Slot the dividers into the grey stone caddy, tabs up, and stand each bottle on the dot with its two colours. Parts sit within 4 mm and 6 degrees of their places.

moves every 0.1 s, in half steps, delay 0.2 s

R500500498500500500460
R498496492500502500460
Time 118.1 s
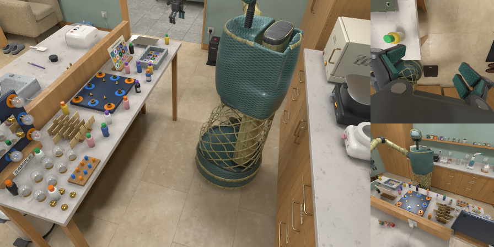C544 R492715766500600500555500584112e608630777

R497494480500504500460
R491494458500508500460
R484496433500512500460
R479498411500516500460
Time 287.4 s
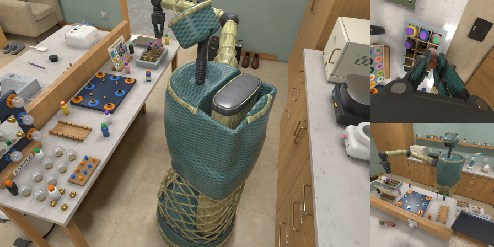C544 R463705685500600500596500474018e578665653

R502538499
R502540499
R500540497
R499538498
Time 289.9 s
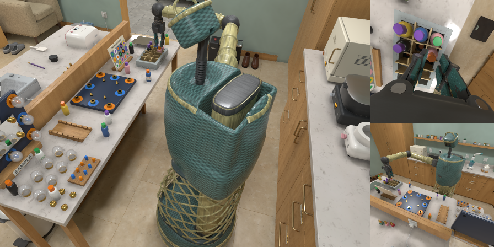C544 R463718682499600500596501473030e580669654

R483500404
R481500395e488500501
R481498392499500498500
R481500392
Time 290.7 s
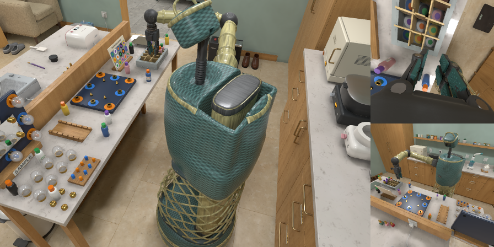C544 R456716641500600501596500473030e574665654

R480500401e461490503
R485504413e463492501
R488510430
R491514453
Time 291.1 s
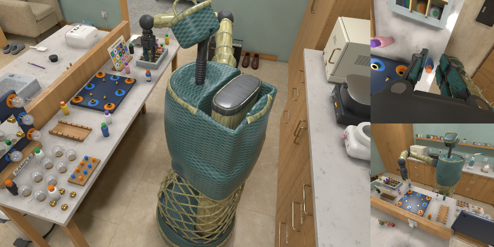C544 R452716620500600501596500474030e566662654

R493516472
R497514487
R499508496
hold
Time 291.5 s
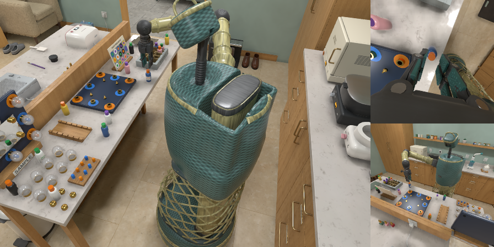C544 R450720611500600500596500474030e563662654

R500500500
hold
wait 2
R498512501
R498528501
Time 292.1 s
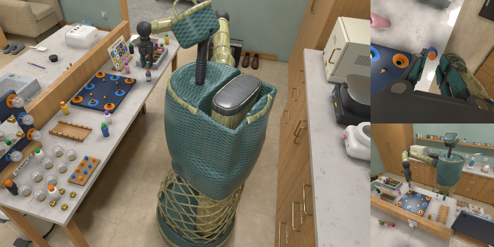C544 R450720611500600500596500474030e563662654

R500538500
R500540500
R500532500
R499522498
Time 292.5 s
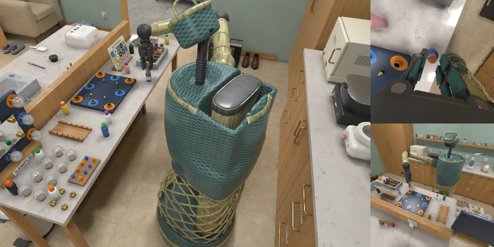C544 R450726611500600500596500474030e562665655

hold
hold
hold
R500500500500502500482
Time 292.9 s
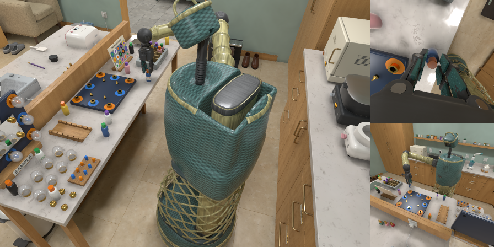C544 R450730611500600500596500474030e562666655

hold
hold
hold
hold
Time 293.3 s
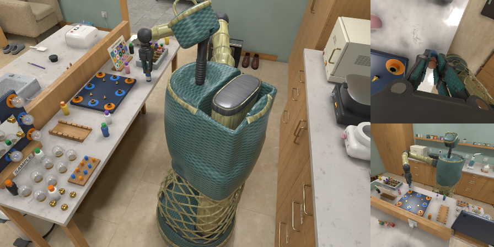C544 R450730611500600500596500473018e562666655

R500500497500500500493
R500488497500500500504
R500468500
R500442500e499484496
R499418498e501474494
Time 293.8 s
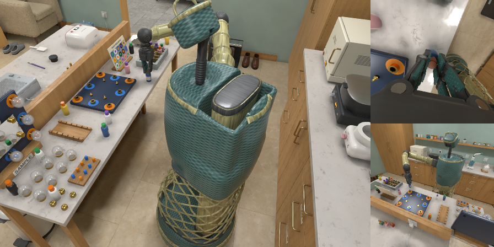C544 R450729611500600500596500473017e563664655

R498406504e502468493
R497404512e501466492
R495414532e502474493
R492432555
